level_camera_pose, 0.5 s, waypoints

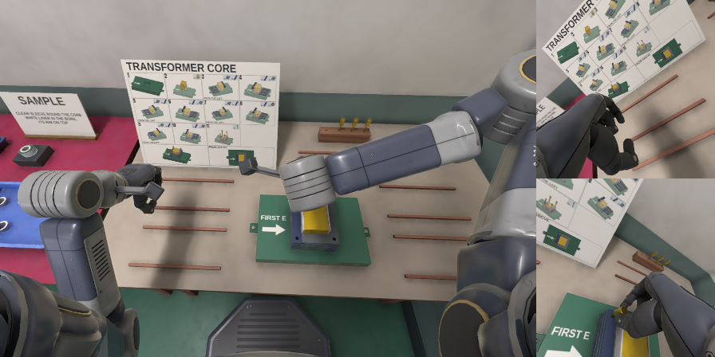R 73 471 293, -1 100 2, 30 -1 95, 2, tips 16 34 124, 16 58 126, 7 45 63, -10 43 56, -22 42 51. L -270 478 277, -1 100 0, 0 0 -100, 16, tips 17 -25 106, 17 -69 107, 6 -43 74, -10 -40 66, -21 -39 60. Base. Head 0 55. Camera 592, 0 82 57, 100 0 0
R518618323499600502530499595002t500500500i500500500m500500500r500500500l500500500 L433620319499600500500500400016t500500500i500500500m500500500r500500500l500500500 B500500500 E500500

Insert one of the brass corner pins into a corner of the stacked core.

R518621323499600502530499595000t502514496i503486495 L433620319499600501500501400016
